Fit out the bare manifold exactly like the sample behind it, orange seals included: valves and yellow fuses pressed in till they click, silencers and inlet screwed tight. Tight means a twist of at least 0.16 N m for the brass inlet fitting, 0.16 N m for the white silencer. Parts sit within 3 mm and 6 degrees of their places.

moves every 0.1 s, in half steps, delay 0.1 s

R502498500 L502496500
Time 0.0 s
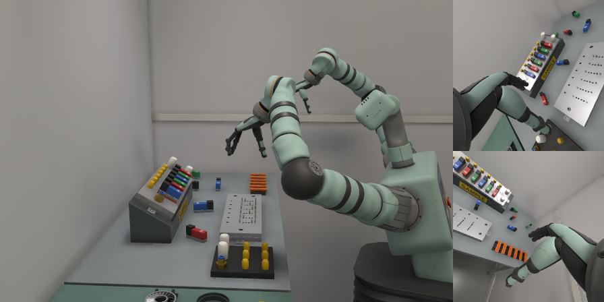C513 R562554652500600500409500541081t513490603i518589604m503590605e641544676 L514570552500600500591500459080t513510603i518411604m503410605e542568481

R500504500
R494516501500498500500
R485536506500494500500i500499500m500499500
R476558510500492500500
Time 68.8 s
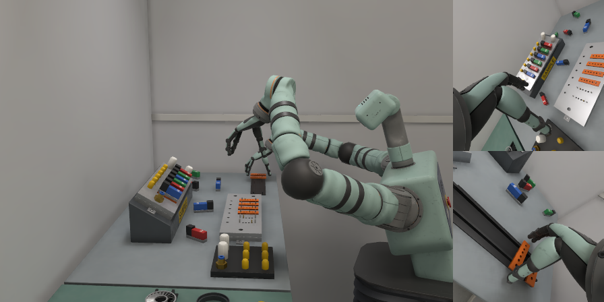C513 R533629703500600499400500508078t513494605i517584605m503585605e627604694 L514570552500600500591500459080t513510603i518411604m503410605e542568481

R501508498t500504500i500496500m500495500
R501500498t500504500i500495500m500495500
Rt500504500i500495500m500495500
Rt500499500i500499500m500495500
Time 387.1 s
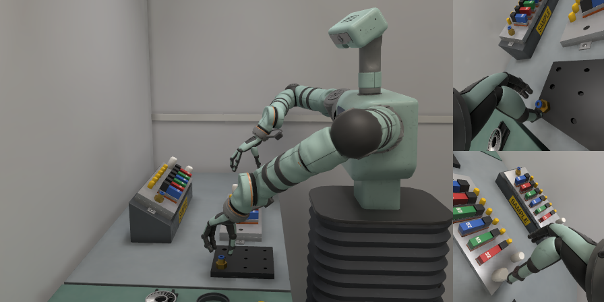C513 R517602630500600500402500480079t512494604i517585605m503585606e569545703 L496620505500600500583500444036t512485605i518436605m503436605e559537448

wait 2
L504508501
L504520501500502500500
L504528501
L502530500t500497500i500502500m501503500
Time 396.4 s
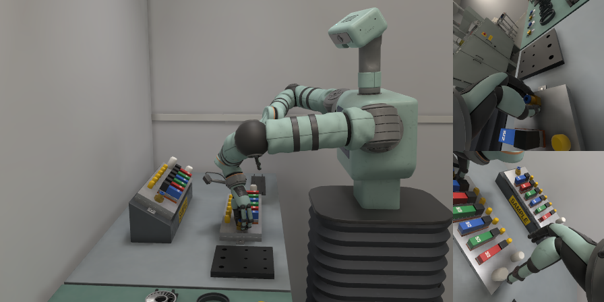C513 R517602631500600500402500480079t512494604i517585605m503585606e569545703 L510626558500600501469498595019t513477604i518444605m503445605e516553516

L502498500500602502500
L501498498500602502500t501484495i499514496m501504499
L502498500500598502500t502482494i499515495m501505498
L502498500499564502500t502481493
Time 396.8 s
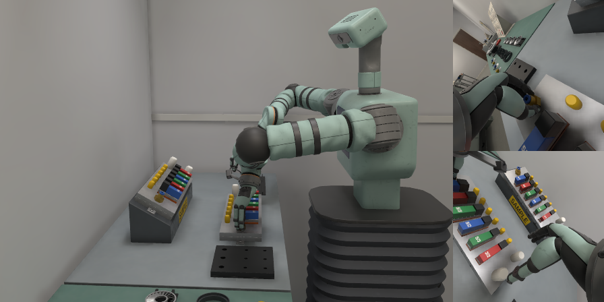C513 R517602631500600500402500480079t512494604i517585605m503585606e569545703 L510626558500600502544499590019t513476604i518444605m503444605e518560508

Lt502481494i499516495
L502498500500504500500i499515495
hold
hold
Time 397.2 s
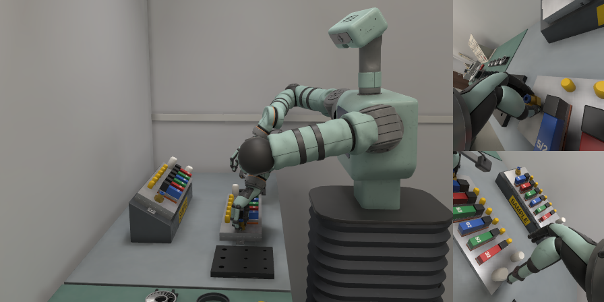C513 R517602630500600500402500480079t512494604i517585605m503585606e569545703 L510626558499600501560500580019t512476604i518445605m504445605e518561507

Lt502486496i499512496m500504499
Lt501494499i500504499m500501500
L504496499t500501500i500499500m500499500
L506494499498500499500t500501500i500499500m500499500
L505490497t500502500i500499500m500498500
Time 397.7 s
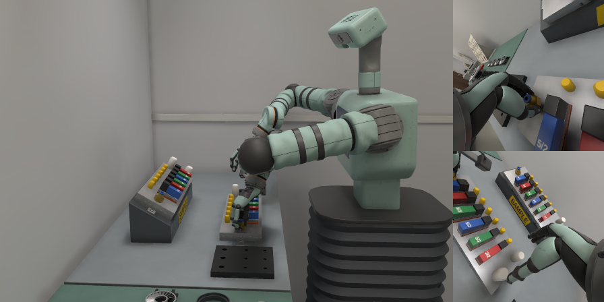C513 R517602630500600500402500480079t512494604i517585605m503585606e569545703 L510626558500600500560500580022t512478604i518442605m503443605e518561507

L504484499500492500500t500502500i500498500m500498500
L502486500500456500500t500504500i500497500m500496500
L502494500500416500500i500497500m500497500
L500496500500398500500t500503500i500498500
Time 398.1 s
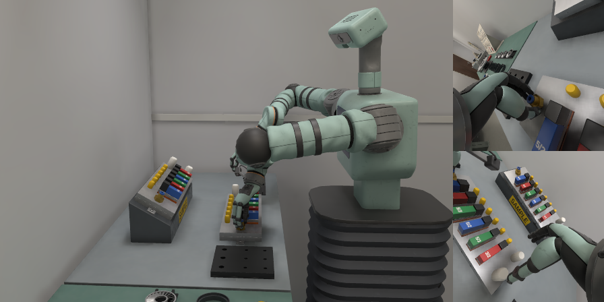C513 R517602630500600500402500480079t512494604i517585605m503585606e569545703 L511624558500600500531500595029t512481604i518439605m503440605e517554513

L500496502500396500500e497478532
L500496500500396500500m500499500
L501496498500396500500
L501496498502398500500
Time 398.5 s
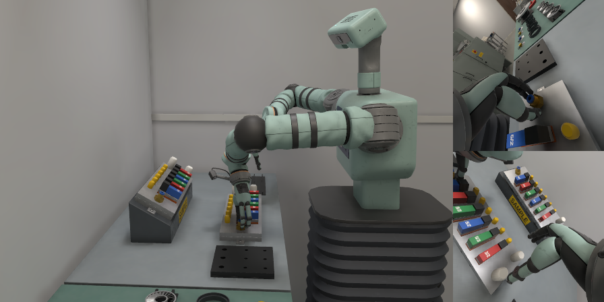C513 R517602631500600500402500480079t512494604i517585605m503585606e569545703 L510624559499600500462500593031t512482604i518439605m503439605e516550517

L500498498502398500500
L500498498502398500500
L500498498502398500500
L499498496502398500500
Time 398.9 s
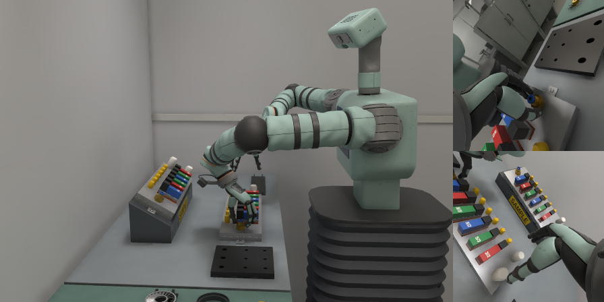C513 R517602631500600500402500480079t512494604i517585605m503585606e569545703 L510624559499600500408499539031t512482604i518439605m503438605e516550513

L501498496502396500500
L501498496502396500500
L501498494502398500500
L501498494502398500500
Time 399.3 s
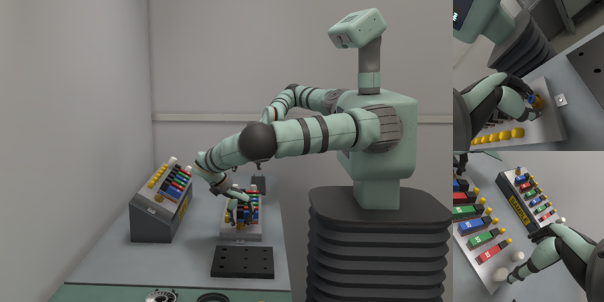C513 R517602630500600500402500480079t512494604i517585605m503585606e569545703 L509624559500600500412500452031t512482604i518439605m503438605e520551493

L503498495500398500500
L503498495500398502500
L503498495502402501500e527462448
L502496500502426501500
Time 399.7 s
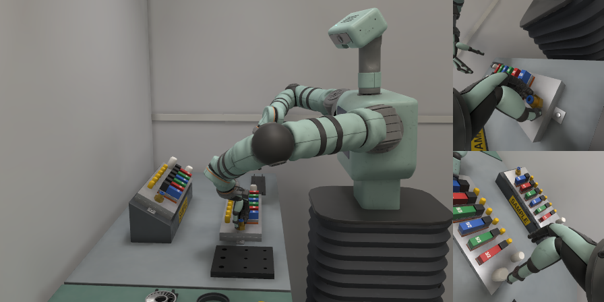C513 R517602630500600500402500480079t512494604i517585605m503585606e569545703 L509624557500600499462499407031t512482604i518439605m504439605e525548481

L502498501502452500500
L502500501502464500500
L502498501500466502500
L502496500499466502500
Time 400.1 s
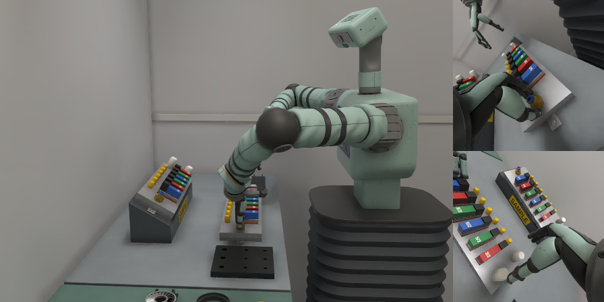C513 R517602630500600500402500480079t512494604i517585605m503585606e569545703 L509625558500600500503500400031t512482604i518439605m503439605e527537479

L506496499500466498500e493462524
L508496500500460498500
L506498499500452500500
L499496496500446502500
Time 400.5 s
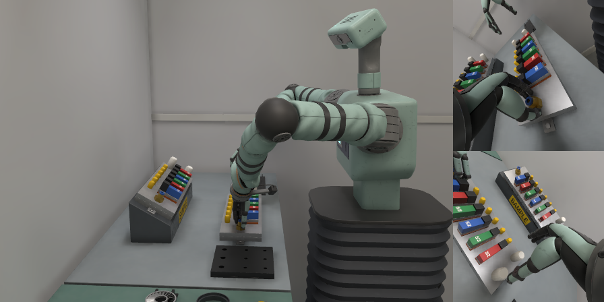C513 R517602631500600500402500480079t512494604i517585605m503585606e569545703 L510624558501600500533499405031t512482604i518439605m503438605e528540476

L499498496500442502500
L501498498500426502500
L502498500500406502500
L502496500499396502500e483556539
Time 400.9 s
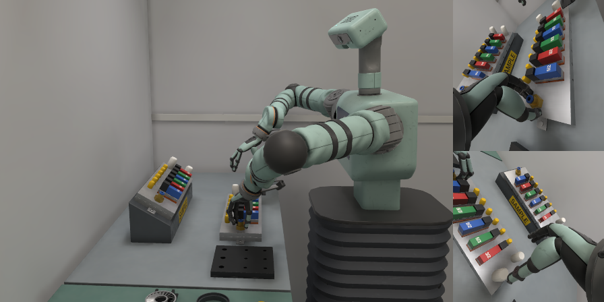C513 R517602630500600500402500480079t512494604i517585605m503585606e569545703 L510624557501600500572499430031t512482604i518439605m503438605e531551472

L502498501499402502500
L504506501499440502500
L504512499498478500500t500497500i500503500m500503500
L503508497t500495500i500505500m500505500
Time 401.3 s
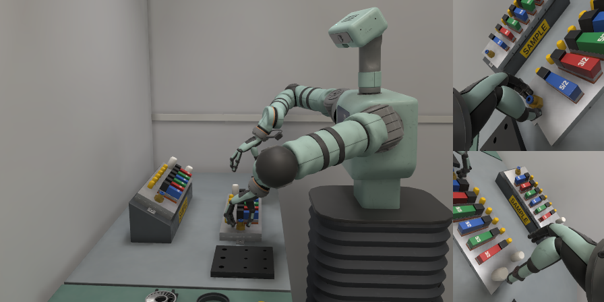C513 R517603631500600500402500480079t512494604i517585605m503585606e569545703 L510625558500600500598500479031t512482604i518439605m503438605e527561480

L503502497i500505500
L501500498500502500500t500496500i500505500m500505500
L502498500t501497499i500503499m500501499
Lt502484495i500511497m500504498
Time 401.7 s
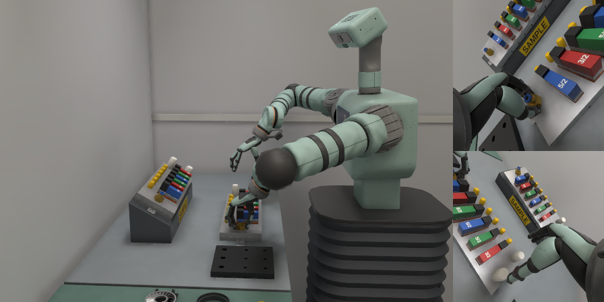C513 R517602630500600500402500480079t512494604i517585605m503585606e569545703 L510626557500600500598500480022t512478604i518443606m503444605e527562480

L502498500500508500500t503472488i499519493m500508496
L502498500500544500500t504470487i499521492m501509497e510478473
L502498500500582500500t504470487i499522492m501509498
L500498500500602500500t505472488i499521492m501508498e517442459
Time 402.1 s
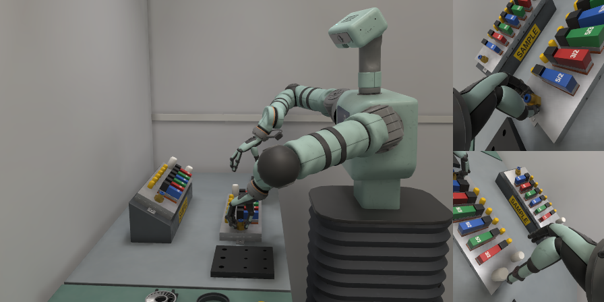C513 R517602630500600500402500480079t512494604i517585605m503585606e569545703 L510626557500600499591499458017t511475603i518444605m503446604e528560478

L500498500502604500500t505474489i499520492m500508497
L502498500502588500500t505478492i499516495m500506498
L502498501502572500500t505482494i500514496m501504498
L507498504501566498500t504486496i499511497m501503499e462388583
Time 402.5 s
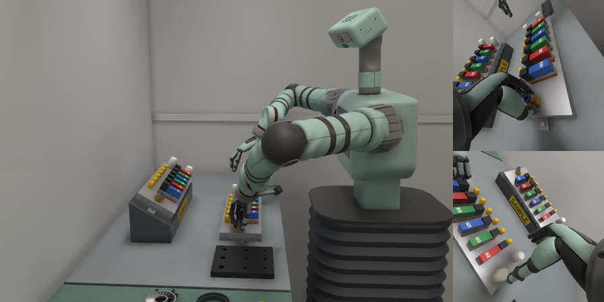C513 R517602630500600500402500480079t512494604i517585605m503585606e569545703 L510626557500600500536500407017t510475604i518444605m503446604e528542475

L508500506501556498500t505489497i499509497m501502499
L499496502500544502500t507489497i499507498e469370680
L496494499497536505500t510488498i499505499m500502500
L502496500496538501500t505485496i499509498e496476569
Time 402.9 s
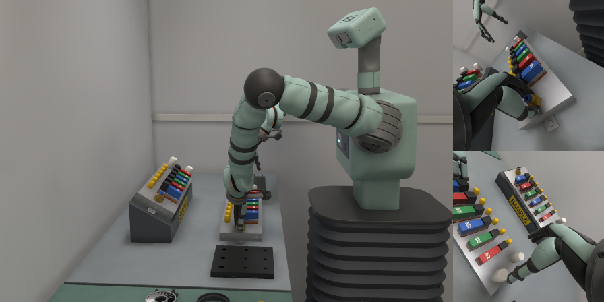C513 R517602631500600500402500480079t512494604i517585605m503585606e569545703 L509626558500600501500501400019t513477604i518444605m504447604e522518505

L502496500498540500500t504482495i499511497m500501500e497494538
L502496500500550500500t502483495i500510497e494506534
L504496501500574498500t501486496i500509497m500499500e492512545
L505498503498594500500t500488497i500508498e488528544
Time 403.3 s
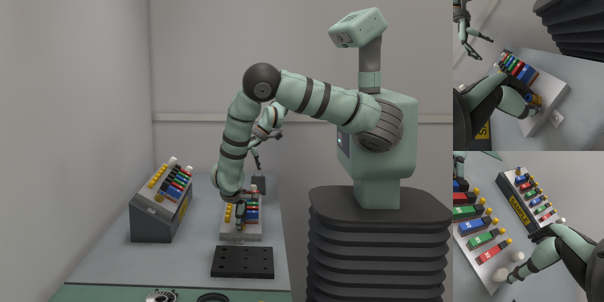C513 R517602630500600500402500480079t512494604i517585605m503585606e569545703 L509626558499600502468501405018t515476604i518444605m503447604e521518510

L505498503498604500500t500490497e487538532
L506496501498604500500e485546524
L506498501498604500500t500490497i499507498e489552521
L504498501498604500500e490552525
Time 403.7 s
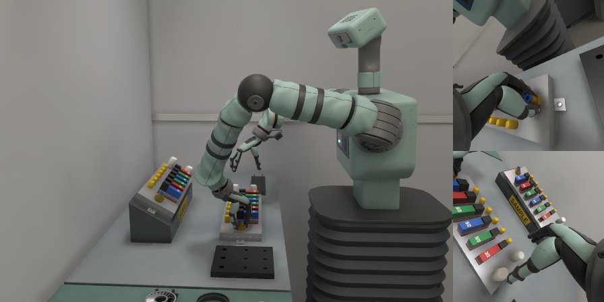C513 R517603631500600500402500480079t512494604i517585605m503585606e569545703 L510626558500600501407501464019t513477604i518444605m503446605e518527517

L504498499499604502500e494538543
L504498499499604502500t501487496i500508497m500502499
L504496501498604500500t502486496i500510497
L504496501500604500500t502484495i500511497m501503499
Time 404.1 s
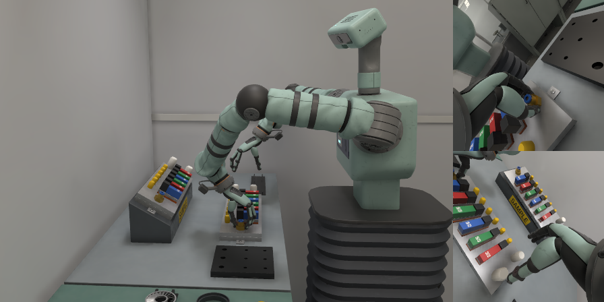C513 R517602631500600500402500480079t512494604i517585605m503585606e569545703 L510626558500600500409500541019t513476604i518444605m503446604e518531529

L504496499500604502500t502482494i499512496m501504499
L503496497500604502500t501483494i499513496
L503496497500606500500t501483494i499514496m500504499e514480534
L503496497500604500500e510482516
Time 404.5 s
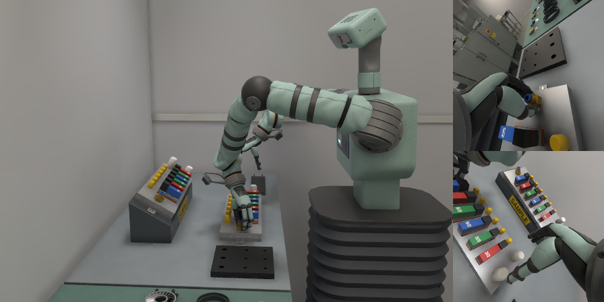C513 R517602631500600500402500480079t512494604i517585605m503585606e569545703 L510626558500600500457500590018t513476604i517444605m504446604e521527538

L503496495500602502500e511474510
L503496495500604502500t501484495i500513496e510474506
L501496498500604502500t502485496i500512497m500503499
L501496498500586500500t502486496i500511497m500502499
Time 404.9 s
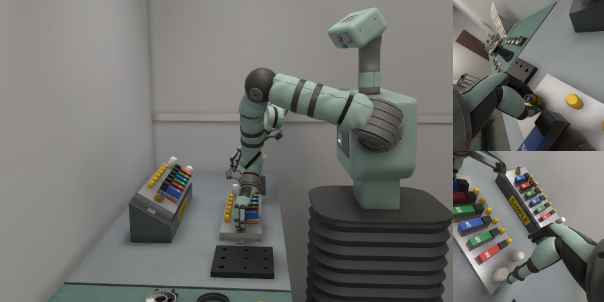C513 R517602631500600500402500480079t512494604i517585605m503585606e569545703 L510626558500600500535500594018t512476604i517444605m503447604e524522541

L503496497500546500500t502487496i500510497
L502496500t501488497i500509498
Lt500490497i499509498m501501500
hold
